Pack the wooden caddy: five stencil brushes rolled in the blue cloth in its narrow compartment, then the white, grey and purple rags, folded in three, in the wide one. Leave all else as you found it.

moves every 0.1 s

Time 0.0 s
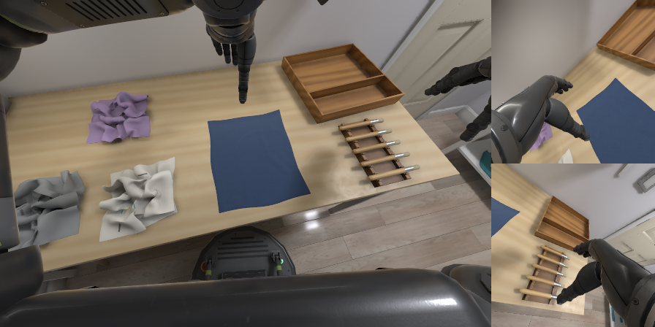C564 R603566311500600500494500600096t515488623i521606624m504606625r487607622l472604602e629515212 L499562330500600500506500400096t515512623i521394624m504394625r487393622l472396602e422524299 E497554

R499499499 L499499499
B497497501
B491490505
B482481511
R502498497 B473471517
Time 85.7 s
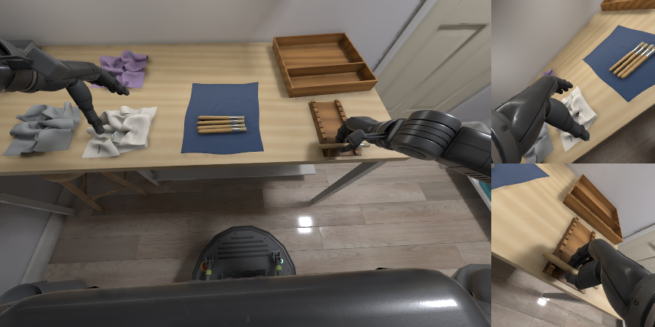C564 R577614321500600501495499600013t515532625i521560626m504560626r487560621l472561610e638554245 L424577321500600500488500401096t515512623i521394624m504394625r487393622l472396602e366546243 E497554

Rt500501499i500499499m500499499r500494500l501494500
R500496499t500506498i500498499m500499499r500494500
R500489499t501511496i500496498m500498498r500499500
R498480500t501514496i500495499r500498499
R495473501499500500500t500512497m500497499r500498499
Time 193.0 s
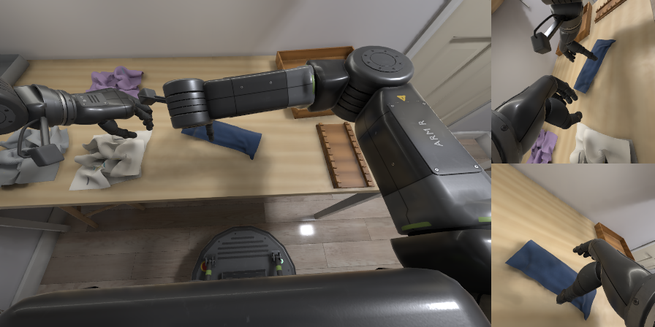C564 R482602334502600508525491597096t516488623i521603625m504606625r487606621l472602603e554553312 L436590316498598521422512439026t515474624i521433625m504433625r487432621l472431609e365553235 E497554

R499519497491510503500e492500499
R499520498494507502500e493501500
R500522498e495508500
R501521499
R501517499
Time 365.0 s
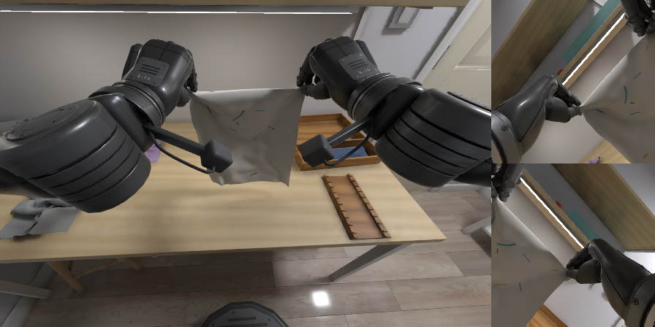C546 R530535335492557582467421552000t515540625i521553626m504549627r488547622l472549610e619546280 L475535330493557582478579442000t514462625i523450626m503450626r488453622l472451609e396545284 E497536

hold
hold
hold
hold
hold
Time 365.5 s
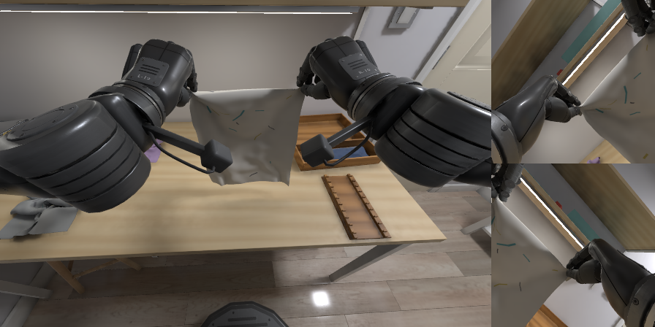C546 R530535335492557582467421552000t515540625i521553626m504549627r488547622l472549610e619546280 L475535330493557582478579442000t514462625i523450626m503450626r488453622l472451609e396545284 E497536

hold
hold
hold
hold
hold
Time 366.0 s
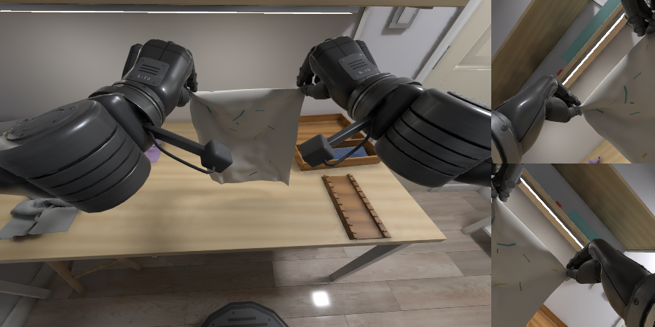C546 R530535335492557582467421552000t515540625i521553626m504549627r488547622l472549610e619546280 L475535330493557582478579442000t514462625i523450626m503450626r488453622l472451609e396545284 E497536

hold
hold
hold
hold
hold
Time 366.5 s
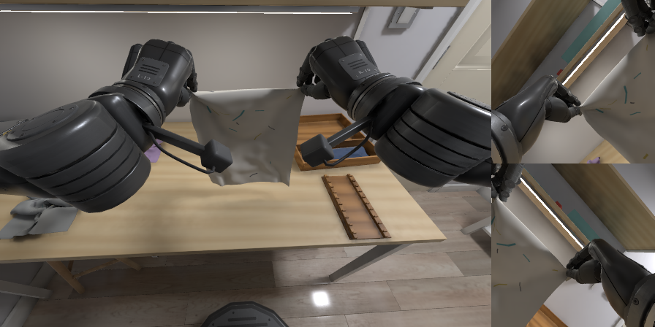C546 R530535335492557582467421552000t515540625i521553626m504549627r488547622l472549610e619546280 L475535330493557582478579442000t514462625i523450626m503450626r488453622l472451609e396545284 E497536

hold
hold
hold
hold
hold
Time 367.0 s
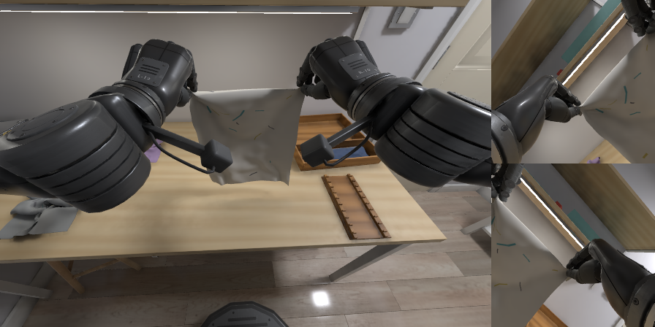C546 R530535335492557582467421552000t515540625i521553626m504549627r488547622l472549610e619546280 L475535330493557582478579442000t514462625i523450626m503450626r488453622l472451609e396545284 E497536

hold
hold
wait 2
B501496500
B502487500
B504476500
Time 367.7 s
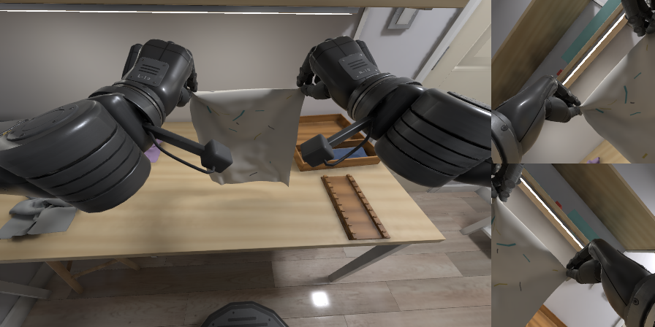C546 R530535335493557582467421552000t515540625i521553626m504549627r488547622l472549610e621546280 L475535330493557582478579443000t514462625i523450626m503450626r488453622l472451609e398545285 E497536

B506467500
B509458500
B510449500
B511442500
B512438500
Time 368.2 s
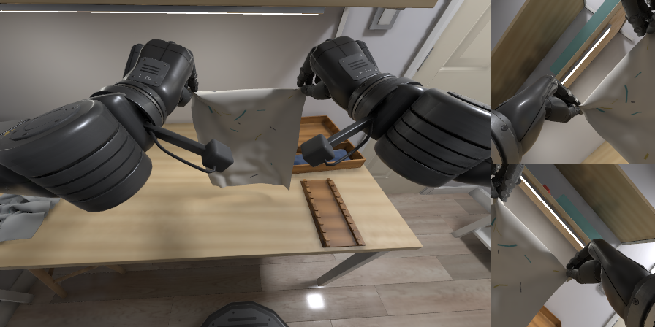C546 R530535335493557582467421552000t515540625i521553626m504549627r488547622l472549610e623546280 L475535330493558581478579442000t514462625i523450626m503450626r488453622l472451609e400545285 E497536

B513435500
B513432500
B513432500
B513432500
B512435500
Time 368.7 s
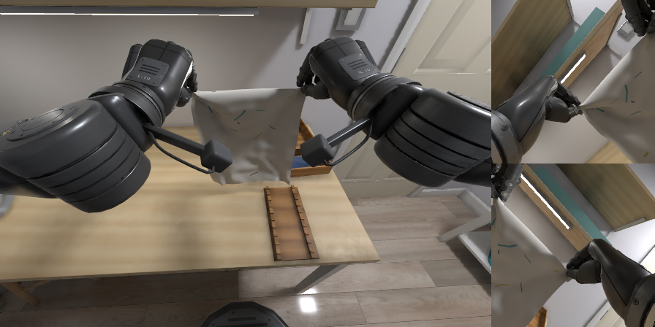C546 R530535335492557582467421552000t515540625i521553626m504549627r488547622l472549610e619546280 L475535330493557582478579442000t514462625i523450626m503450626r488453622l472451609e396545284 E497536

B511439499
B511445500
B509452500
B508461500
L496499498 B506469500
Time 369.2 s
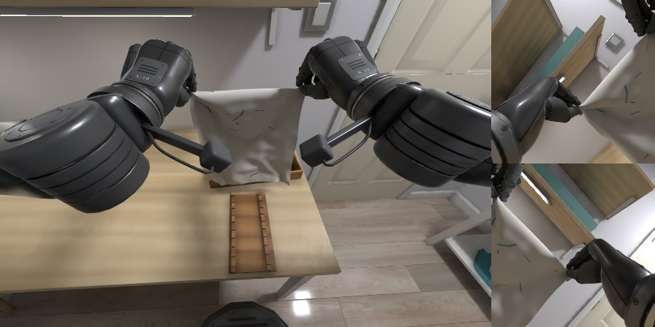C546 R529535335492557582467421552000t515540625i521553626m504549627r488547622l472549610e618546280 L474535330492558581478579442000t514462625i523450626m503450626r488453622l472451609e395545284 E497536

B504479500
B502490500
hold
hold
hold
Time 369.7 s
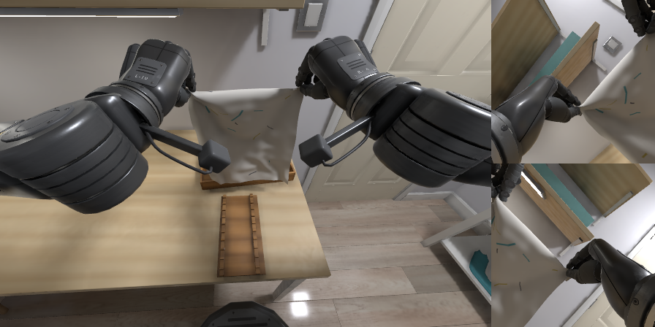C546 R529535335492557582467421552000t515540625i521553626m504549627r488547622l472549610e618546280 L474535330493557582478579443000t514462625i523450626m503450626r488453622l472451609e396545284 E497536

hold
hold
hold
hold
hold
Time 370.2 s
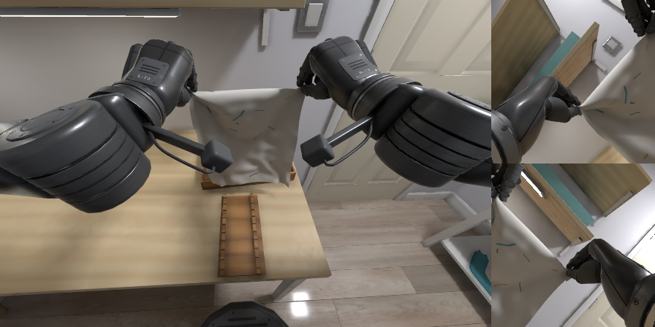C546 R530535335492557582467421552000t515540625i521553626m504549627r488547622l472549610e619546280 L475535330493557582478579442000t514462625i523450626m503450626r488453622l472451609e396545284 E497536

hold
hold
L500499499
hold
hold
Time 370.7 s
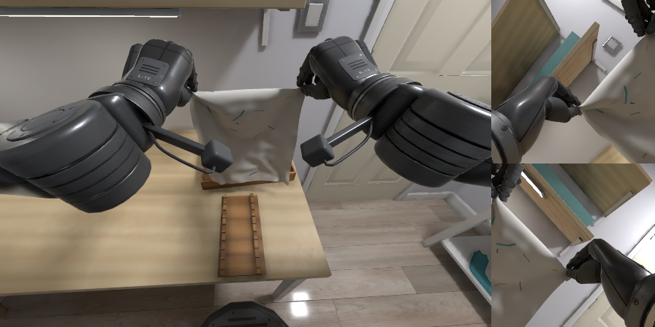C546 R530535335492557582467421552000t515540625i521553626m504549627r488547622l472549610e619546280 L475535330493557582478579443000t514462625i523450626m503450626r488453622l472451609e396545285 E497536

hold
hold
R501502504500499500500 L500503503500499500500
R502506510 L502507508
R503510514500499500500 L503511512500498500500
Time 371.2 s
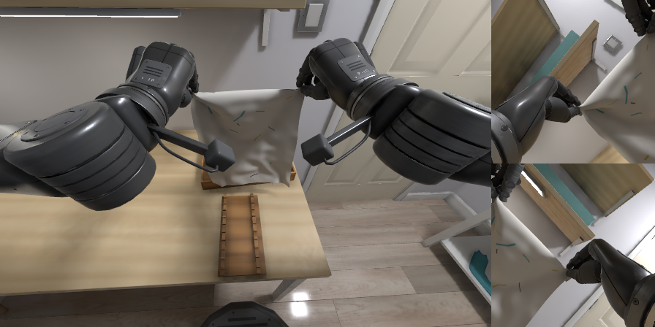C546 R530536337492557581467421552000t515540625i521553626m504549627r488547622l472549610e620547279 L475537331492558581478579442000t514462625i523450626m503450626r488453622l472451609e397546285 E497536

R503510515500498500500 L503511514500498500500
R503509515 L502511513500498500500
R502509515500498500500 L501511513500498500500
R501510515 L500511513
R501511515500498500500 L499511514499499500500
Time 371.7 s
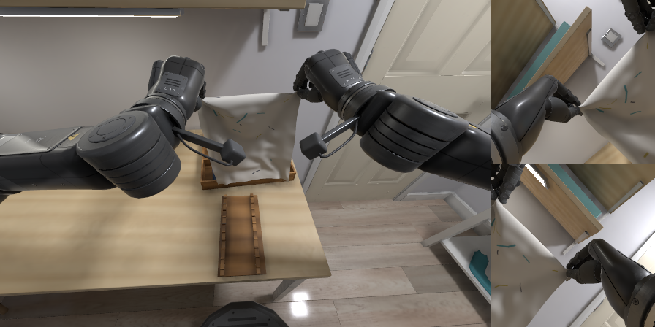C546 R531541344489558581465422551000t515540625i521553626m504549627r488547622l472549610e621552278 L476542338489558581480579441000t514462625i523450626m503450626r488453622l472451609e399550287 E497536

R500511515499499500500 L499511514
R499510514 L498510514499500500500e498505499
R498510514499500500500e497503504 L497510514499500500500e497504498
R498510514499500500500 L496510514
R498510515498500500500 L497510513498500499500
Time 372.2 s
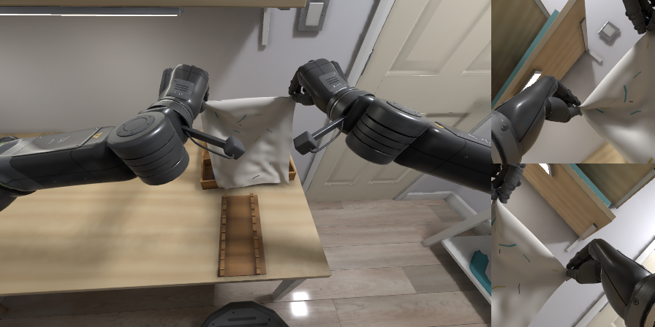C546 R531547351489559580465422552000t515540625i521553626m504549627r488547622l472549610e620554279 L476547345489559580480577440000t514462625i523450626m503450626r488453622l472451609e398553287 E497536

R498510515 L497509514
R498509515499500499500 L497507515498500500500
R498507515499500499500 L496506516
R498506516 L496504515
R497504517499500500500 L497503515
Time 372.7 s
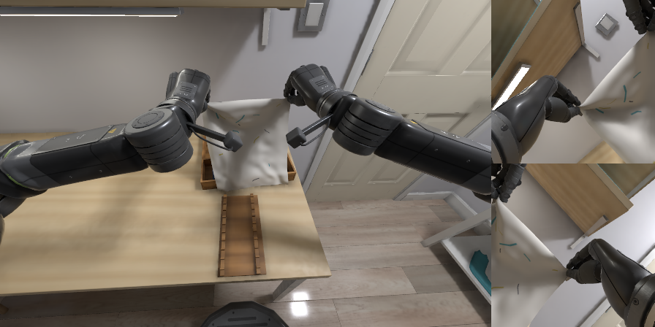C546 R530552360489561578464424554000t515540625i521553626m504549627r488547622l472549610e617557282 L475552353489562578481576437000t514462625i523450626m503450626r488453622l472451609e398556287 E497536

R497503518 L496502517e500500500
R497501518 L497501518
R498500518 L496499517
R498499518e492498507 L497498517
R497498518 L496498518
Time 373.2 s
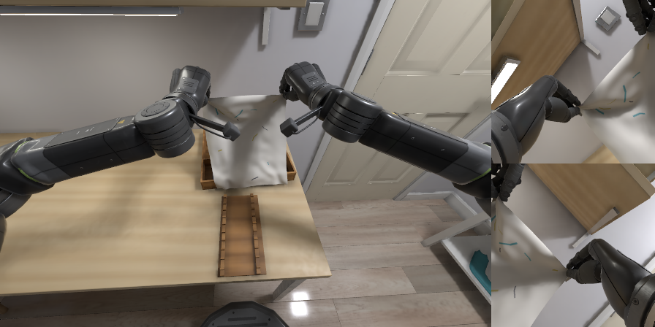C546 R529553369489562578464425555000t515540625i521553626m504549627r488547622l472549610e614557285 L474553362489562578481576437000t514462625i523450626m503450626r488453622l472451609e399556287 E497536

R497498518 L496498518
R497499518 L496499518
R497499519 L497498518
R498498519 L497498517
R498498519 L497498517
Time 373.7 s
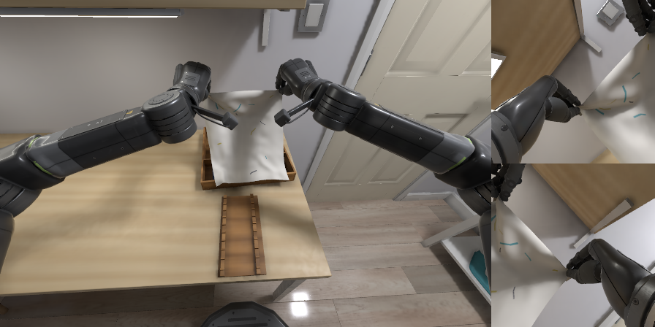C546 R527554378489562578464425555000t515540625i521553626m504549627r488547622l472549610e609558289 L472554371489562578481576437000t514462625i523450626m503450626r488453622l472451609e400557288 E497536

R498498518 L496499517e504498503
R497498518 L496499518e504498503
R497498518 L496498518e505498503
R497497518 L497497517e505500503
R498498515 L497497514e505500503
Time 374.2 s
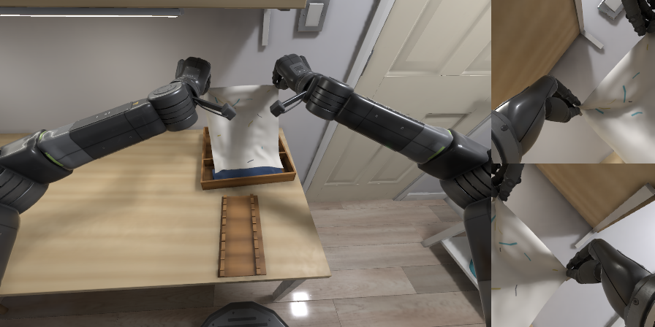C546 R526554388489562578464425555000t515540625i521553626m504549627r488547622l472549610e604557293 L471554380489562578481576437000t514462625i523450626m503450626r488453622l472451609e403556289 E497536

R499498512 L498498511e504500503
R499498506 L498498506
hold
hold
hold
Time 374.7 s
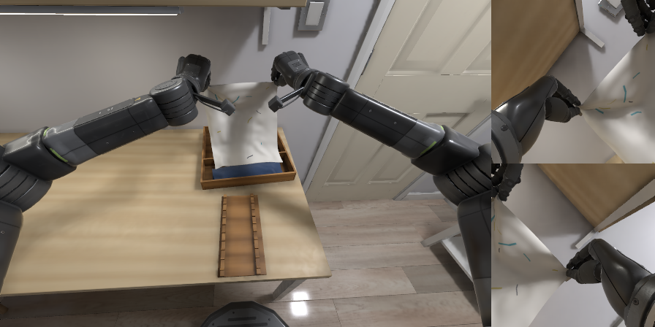C546 R525553391489562578464424555000t515540625i521553626m504549627r488547622l472549610e602557294 L470553383489562578481576438000t514462625i523450626m503450626r488453622l472451609e404556290 E497536

hold
hold
hold
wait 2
R499497502 L499497502
R498497506 L498497506
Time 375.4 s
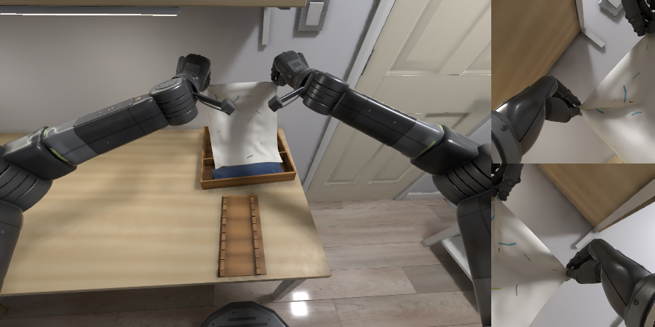C546 R525553392489562578464424555000t515540625i521553626m504549627r488547622l472549610e602557294 L470553384489562578481576438000t514462625i523450626m503450626r488453622l472451609e404556290 E497536

R498496508e493495504 L497496508
R498497508e493495504 L497497508
R498496508e493496504 L497496508
R497497508 L497497507
R498497508 L497497508
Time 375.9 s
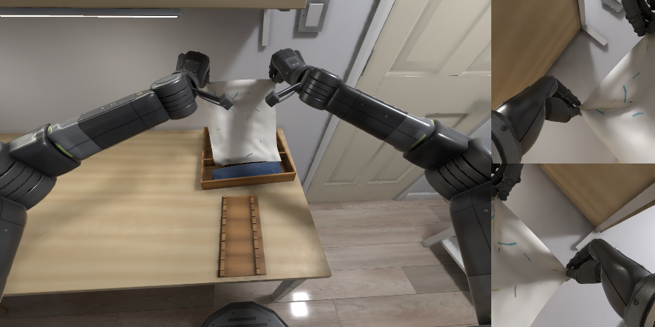C546 R524553397489562578464424555000t515540625i521553626m504549627r488547622l472549610e599556296 L469553389489562578481576437000t514462625i523450626m503450626r488453622l472451609e405555291 E497536

R498497506 L497497507
R499498504
hold
R500498499
hold
hold
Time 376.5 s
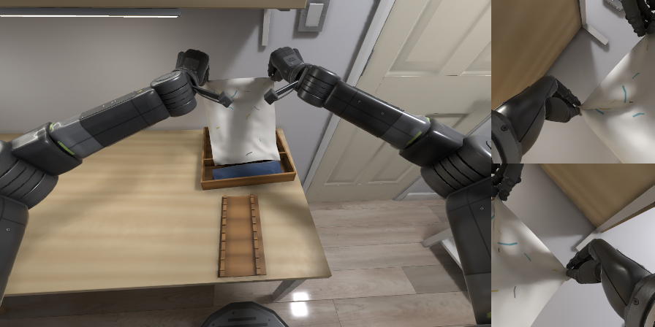C546 R524552398489562578464424555000t515540625i521553626m504549627r488547622l472549610e597555297 L469552391489562578481576438000t514462625i523450626m503450626r488453622l472451609e406555291 E497536

L499499499
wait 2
R500495497502500500500 L500495497501500500500
R501492496503500500500 L500491496503500500500
R501489495504500501500 L500489495504500500500
R501489494504500501500 L500489494504500501500
R501489494504500500500 L500490494504500501500
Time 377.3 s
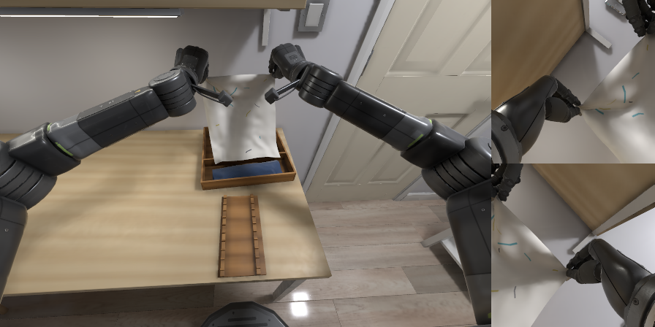C546 R524549397488558581465422551000t515540625i521553626m504549627r488547622l472549610e598556297 L469549389489558580481578441000t514462625i523450626m503450626r488453622l472451609e405555291 E497536

R501490494504500500500 L500490494504500501500
R501490493504500500500 L500491493504500500500
R501491492504500501500 L500491492504500500500
R501491492504500501500 L501491492504500500500
R501492492504500501500 L501492491504500501500
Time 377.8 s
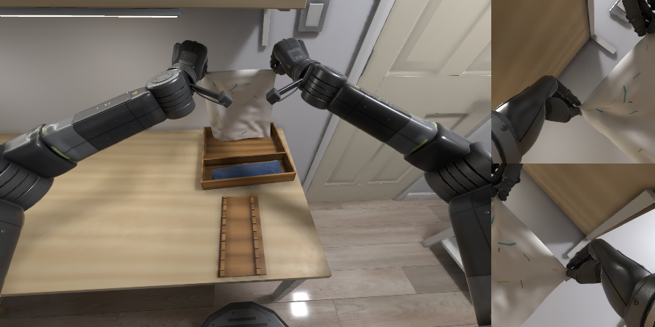C546 R524545394488553584466418546000t515540625i521553626m504549627r488547622l472549610e600558296 L469545387489553584480582446000t514462625i523450626m503450626r488453622l472451609e404556290 E497536

R501492491504500500500 L500492491504500501500
R501493490504500500500 L500492490503500501500
R501494490503500500500 L500493491503500500500e498497499
R501494492503500500500e504500498 L501494492503500500500
R501495495 L500496494
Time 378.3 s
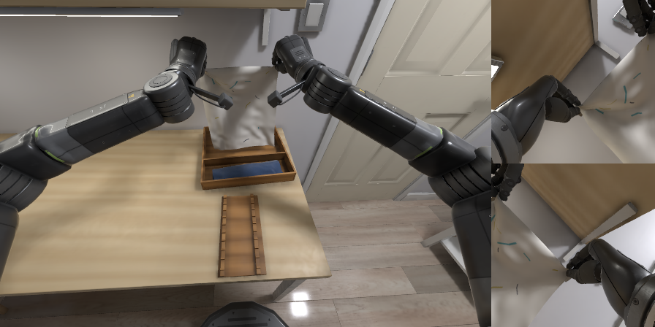C546 R525542391488548587466416542000t515540625i521553626m504549627r488547622l472549610e602559295 L470542383488548587479584450000t514462625i523450626m503450626r488453622l472451609e402555289 E497536

hold
hold
L500499499
hold
hold
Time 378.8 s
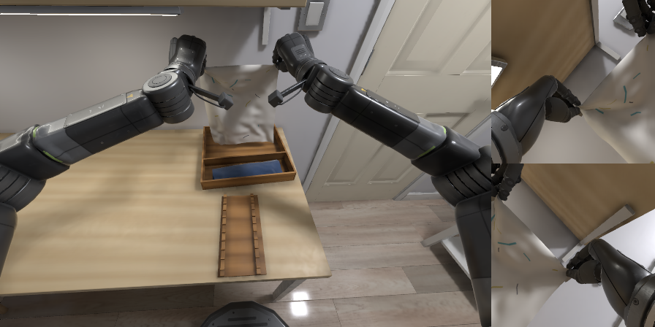C546 R525541390488547587466415541000t515540625i521553626m504549627r488547622l472549610e602558294 L470541382488547587479585451000t514462625i523450626m503450626r488453622l472451609e402555289 E497536

hold
hold
hold
hold
hold
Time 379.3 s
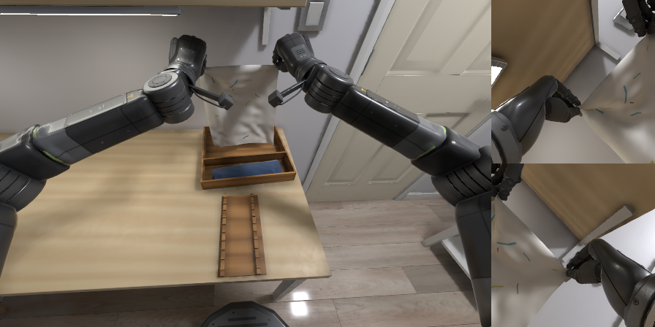C546 R525541390488547587466415541000t515540625i521553626m504549627r488547622l472549610e602558294 L470541382488547587479585451000t514462625i523450626m503450626r488453622l472451609e402555289 E497536

hold
hold
hold
hold
hold
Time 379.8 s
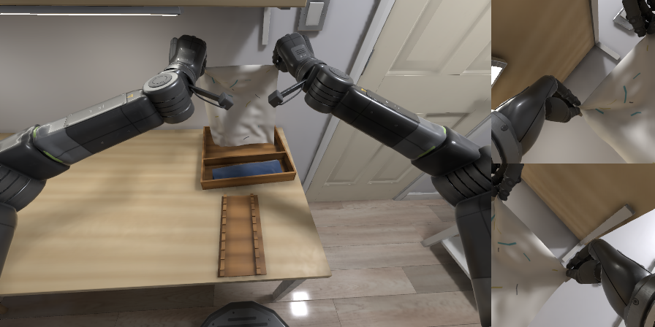C546 R525541390488547587466415541000t515540625i521553626m504549627r488547622l472549610e602558294 L470541382488547587479585451000t514462625i523450626m503450626r488453622l472451609e402555289 E497536

hold
hold
hold
hold
hold
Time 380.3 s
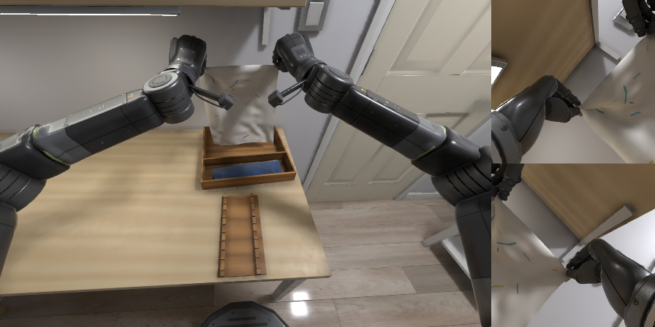C546 R525541390488547587466415541000t515540625i521553626m504549627r488547622l472549610e602558294 L470541382488547587479585451000t514462625i523450626m503450626r488453622l472451609e402555289 E497536

hold
hold
hold
hold
hold
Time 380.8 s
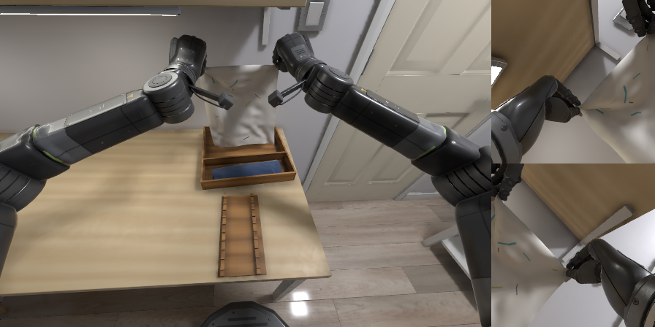C546 R525541390488547587466415541000t515540625i521553626m504549627r488547622l472549610e602558294 L470541382488547587479585451000t514462625i523450626m503450626r488453622l472451609e402555289 E497536

hold
hold
hold
hold
R501501494499500500500 L500501495
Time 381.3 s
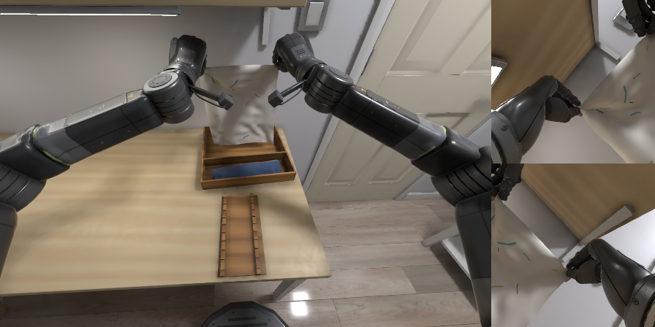C546 R525541390488547587466415541000t515540625i521553626m504549627r488547622l472549610e602558294 L470541382488547587479585451000t514462625i523450626m503450626r488453622l472451609e402555289 E497536

R501504490 L500504490499500500500
R502505487498501500500 L501505487498500500500
R502505487498501500500 L501505487498500500500
R502505488498500500500 L501505488498500500500
R501506488498500499500 L500506488497500500500
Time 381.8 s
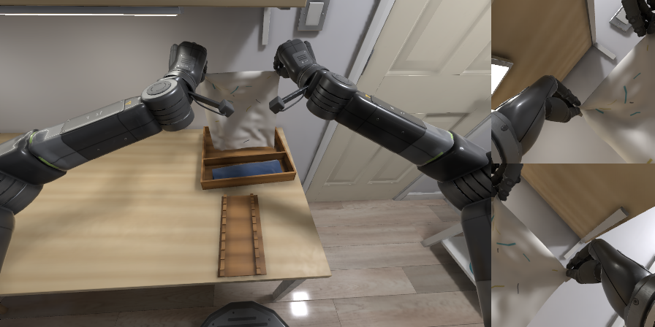C546 R525544385488550586466417543000t515540625i521553626m504549627r488547622l472549610e605559292 L470544377488549586479584449000t514462625i523450626m503450626r488453622l472451609e401556288 E497536

R502506488498500499500 L501506488
R502506489498500499500 L501506488498500500500
R501506492497500500500 L500506492498500500500
R500505497 L500505496498500499500
R499504502498500500500 L499505502498499499500
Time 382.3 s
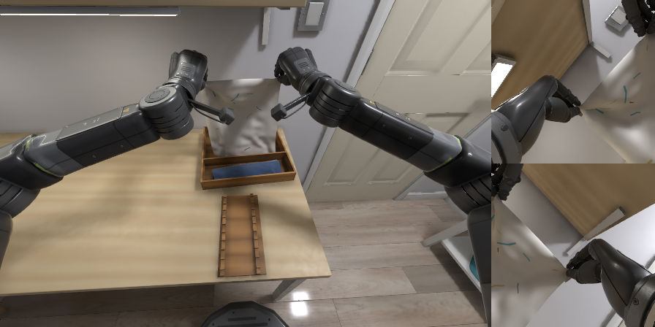C546 R526547381488553584466418547000t515540625i521553626m504549627r488547622l472549610e607560291 L471547373489553584480582446000t514462625i523450626m503450626r488453622l472451609e400557287 E497536

R499505507 L499504507498500500500e502498501
R499504510498500500500 L498504510498500500500e502497501
R498504511 L498503511498500500500
R498503511498500499500 L497505511
R498504512 L497504512499500500500
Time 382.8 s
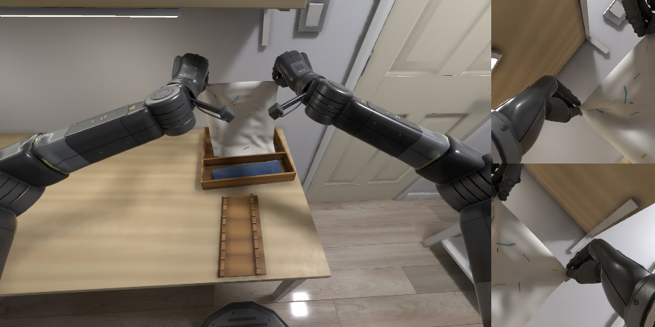C546 R525551386489556582465420549000t515540625i521553626m504549627r488547622l472549610e605560293 L470550378488556582480580443000t514462625i523450626m503450626r488453622l472451609e401557288 E497536

R499503512499500500500 L497504512499500500500
R498504511499500500500e493497505 L498503512498500500500
R499503511498500500500 L498503512
R499503512 L498503511499500500500
R498504512498500500500 L498505511499500499500
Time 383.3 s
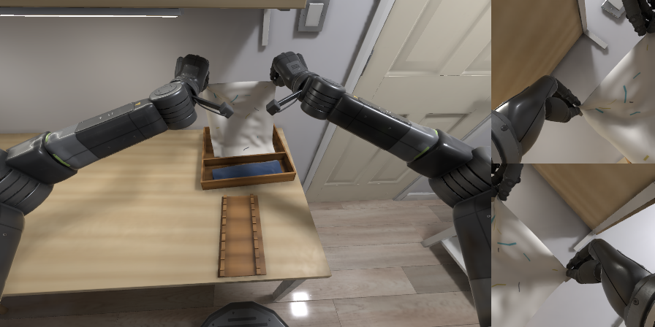C546 R525553392489558581465421551000t515540625i521553626m504549627r488547622l472549610e602559295 L469553385488558581480578441000t514462625i523450626m503450626r488453622l472451609e403558290 E497536

R498506511 L498505511498500499500
R498506510498500499500 L497506510
R499507509 L498506509498500500500
R499507509498500500500 L498508509498500500500
R499508509498500500500 L499509509498500500500e505500503
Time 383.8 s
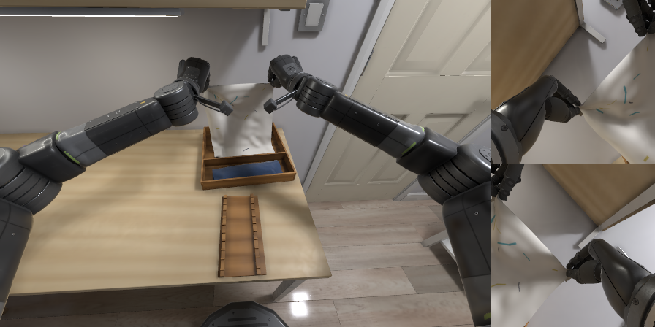C546 R524557398489560579465423554000t515540625i521553626m504549627r488547622l472549610e598560297 L469557390489561579481577438000t514462625i523450626m503450626r488453622l472451609e405559291 E497536

R499508509 L498509509498500500500
R498508509499500499500 L498508509
R499508508498500500500 L498508509498500500500
R499508509498500500500 L498509508
R499508508498500500500 L498508508498500500500
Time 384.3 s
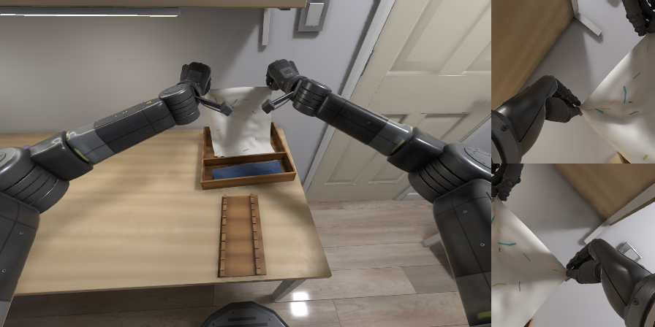C546 R523562402489563577464425556000t515540625i521553626m504549627r488547622l472549610e595560298 L468562395489563577481575436000t514462625i523450626m503450626r488453622l472451609e407560292 E497536

R499509508498500499500 L498509508498500500500
R499508509 L498508509498500499500
R499508509498500500500 L498508509498500499500
R498509509498500500500 L498508508
R499508508498500500500 L499508508498500500500
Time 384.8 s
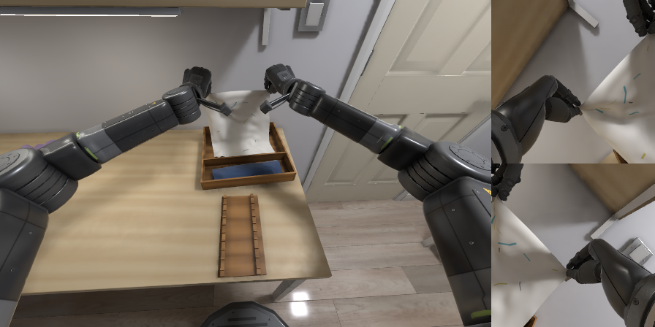C546 R522567407489566574464428559000t515540625i521553626m504549627r488547622l472549610e591561300 L467566399490566575482572434000t514462625i523450626m503450626r488453622l472451609e410561293 E497536

R499508508498500499500 L498509508498500500500
R499508508 L498508509498500500500
R499508509498500500500 L498509509498500500500
R499508509498500500500 L498508509498500500500e507499503
R499507508 L498508508e507499503
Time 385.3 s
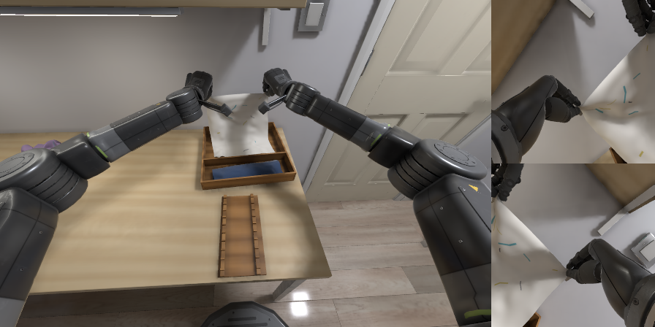C546 R522571412490569572464430561000t515540625i521553626m504549627r488547622l472549610e587561302 L467572404490569572482570431000t514462625i523450626m503450626r488453622l472451609e413562294 E497536

R499507507499500499500 L498506507499500500500
L499504503
R500501501
hold
hold
